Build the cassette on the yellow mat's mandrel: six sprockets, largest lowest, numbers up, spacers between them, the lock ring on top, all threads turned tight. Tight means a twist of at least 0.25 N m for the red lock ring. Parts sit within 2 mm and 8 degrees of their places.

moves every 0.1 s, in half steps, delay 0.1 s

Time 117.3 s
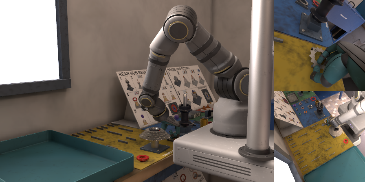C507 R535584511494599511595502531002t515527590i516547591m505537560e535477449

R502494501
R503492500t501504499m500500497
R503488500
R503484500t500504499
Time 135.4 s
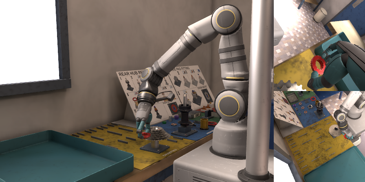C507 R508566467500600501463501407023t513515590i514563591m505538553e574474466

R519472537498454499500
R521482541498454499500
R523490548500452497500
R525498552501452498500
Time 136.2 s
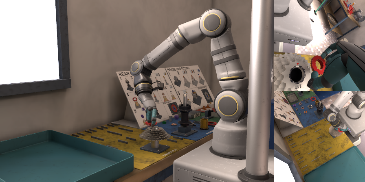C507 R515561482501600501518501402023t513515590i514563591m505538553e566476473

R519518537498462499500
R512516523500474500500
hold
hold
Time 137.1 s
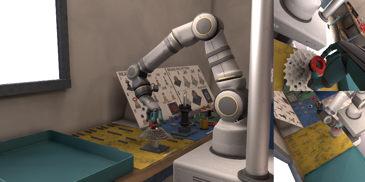C507 R518564489502600501542500409023t513515590i514563591m505538553e562478477

R503510500500502500500
R503506500500510500500
R503502500500522500500
R503500500500532500500
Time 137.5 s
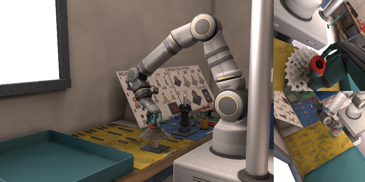C507 R518566489503600501540500409023t513515590i514563591m505538553e561478478

R503500500500540500500
R501500498500544500500t501503500i500495499
R501500498500546500500
R501500498502548501500
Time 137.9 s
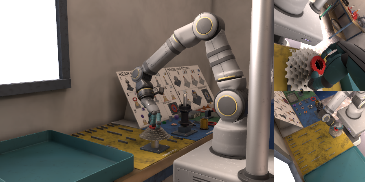C507 R518566489503600500520499402023t513515590i514563591m505538553e563477478

R502500501502548501500
R502500501500546500500
R502500501499546502500
R502500501499546502500
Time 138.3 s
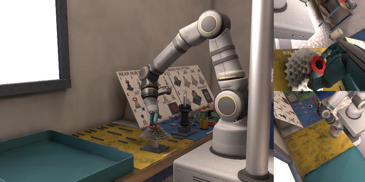C507 R518566489503600500493500400023t513515591i514562591m505538553e567476475

R503500500500546500500
R503500500500546500500
R503500500500546500500
R503500500500546500500
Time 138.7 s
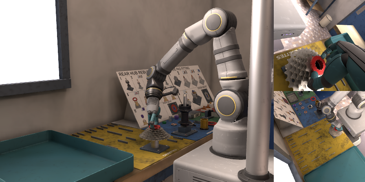C507 R518566489503600499466500406023t513515591i514563591m505538553e571475472

R502500501500546500500
R502500501500546500500
R502500501500548500500
R503500500502548501500
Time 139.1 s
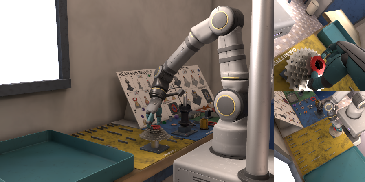C507 R518566489502600498442500419023t513515591i514563591m505538553e575474468

R503500500502546501500
R503500500499544502500
R503500500499538502500
R503502500500526500500
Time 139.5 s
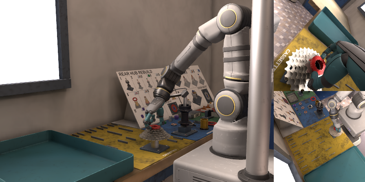C507 R518566489501600498422500438023t513515591i514563591m505538553e580473463

R503500500500514500500
hold
Rt502504499
hold
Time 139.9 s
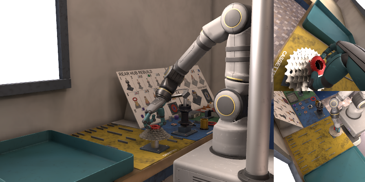C507 R518566489501600498415500447023t513515591i514563591m505538553e582473461

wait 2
Rt501503499i500497499
Rt500501500i500499500
Rt500499500i500501500
Rt500498500i500501500
Rt500497500i500502500
Rt499497500i499502500
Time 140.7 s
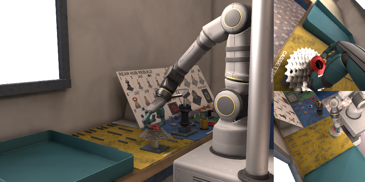C507 R518566489501600497415500447025t513514591i514564591m505538553e582473461

Rt499496500i500503500
Rt498497500i500503500
R500498500t500499500i500501500
R501488498500498500500m500499502
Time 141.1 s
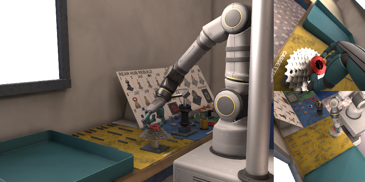C507 R518566489501600498415500447030t512510591i513567591m505538553e582473461

R503480500500492500500t502506500i500495500m500499509
R502480501500480500500t502512500i501490500
R502488504499468502500t501504500i500495500
R501496506499458502500t501501500i501495500
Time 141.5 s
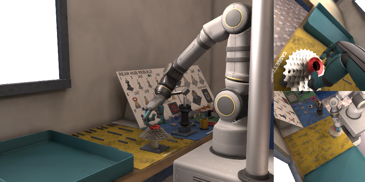C507 R518564489501600498419500442018t513518591i514560591m505536561e582473460

R501500506500454503500t500499500i500495501
R499500504502454501500
R500500503502454501500t500504500i500495500
R499498502500454500500t501505500i501494500
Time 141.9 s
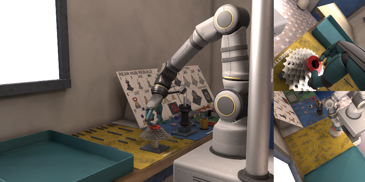C507 R518563490501600498437499422016t514517591i514555592m505537562e577473466

R499500502499454502500t501505500i501494500
R500500503499454502500t501504500i501495500
R500500503502454501500t500504500i500494500
R500500503502452501500t500504500i500494500
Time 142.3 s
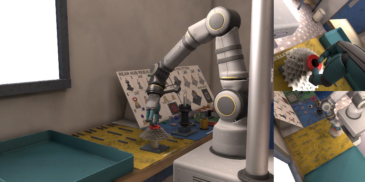C507 R517564491501600498460499408007t515523591i515549592m505537562e572474471

R499498502502452501500t500504499i501494499
R499500502500454500500t500504499
R500500503500454500500t500504499
R500500503502454501500t500504500
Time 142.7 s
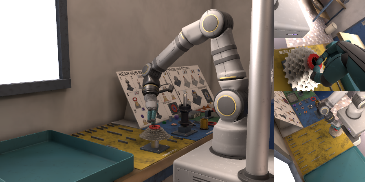C507 R517564491501600499488499401000t515528590i516543592m505537562e568476475

R500500503502454501500t500504500
R502500501502454501500t500504500
R500500503502456501500t500505500
R502502501500458500500
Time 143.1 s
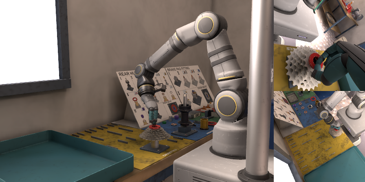C507 R517564492500600500515500401000t514532590i516542592m505537562e565477477

R500504500500466500500t500500499
R500510500500478500500t501502498i501497498m500500499
R500514500m500500497
Ri500497499
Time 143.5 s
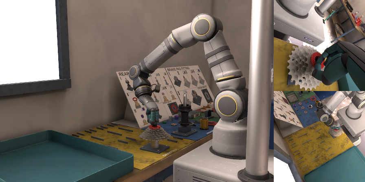C507 R516565492500600500533500406000t515533590i517542591m505537561e562478479

Rt501503499i500496499m500500497
Rt501506498i501494498m500500497
hold
Rm500500497
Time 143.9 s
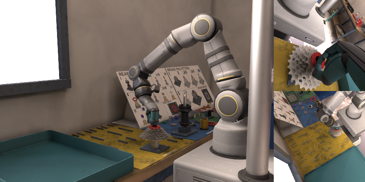C507 R516565492500600500534500406000t514533589i516542590m506537557e561478479

R502508501
R510508503m500500498
R522510505m500500498
R533510501
R536510491m500501498
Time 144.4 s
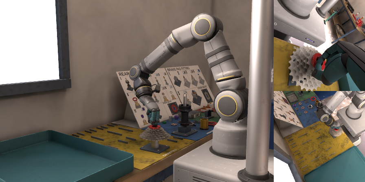C507 R518565492500600500534500406000t514533590i516542590m506537554e562478479

R532510480
R524510471
R511510465
R499510463
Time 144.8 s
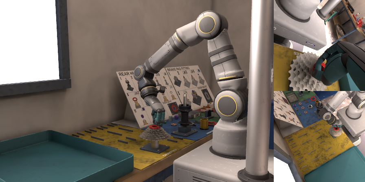C507 R522565489500600500534500406000t514533590i516541590m506538553e565477476

R484510466
R475508474
R467508486
R463508498
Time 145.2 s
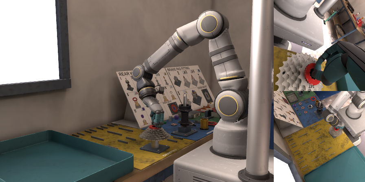C507 R519565484500600500534500406000t515533589i516541590m506538553e565476475

R466510513
R472510524
R485510534
R495510540
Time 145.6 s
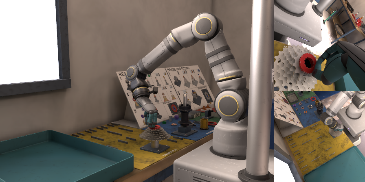C507 R514565486500600500534500406000t515534590i516542590m506538553e561478477

R511510540
R522510536
R534510525
R541510513
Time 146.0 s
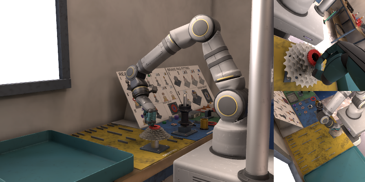C507 R514565491500600500534500406000t515534590i516542590m506538553e560479480

R541510500
R540510489
R533510478
R525510469
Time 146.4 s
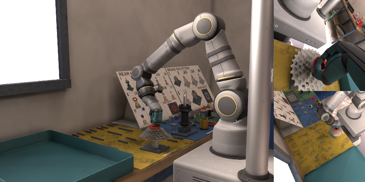C507 R520565491500600500534500406000t515533590i516541590m506538552e563477478

R512510463
R499510463
R486510467
R475508474
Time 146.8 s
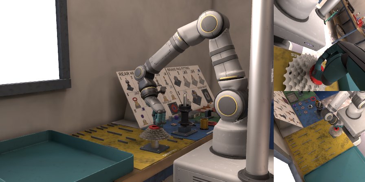C507 R522565486500600500534500406000t515533589i516541590m506538552e566476475

R467508486
R463508498
R466510513
R472510524
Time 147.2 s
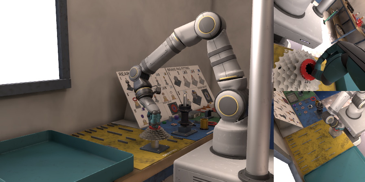C507 R516565484500600500534500406000t515533590i516541590m506538552e563477476

R483510533
R497510539
R509510539
R522510536
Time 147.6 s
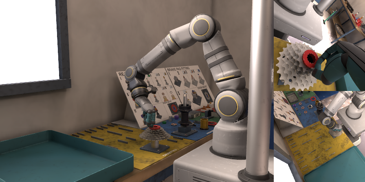C507 R513565489500600500534500406000t515534590i516542590m506538552e560479479

R534510525
R543510514
R543510499
R540510489
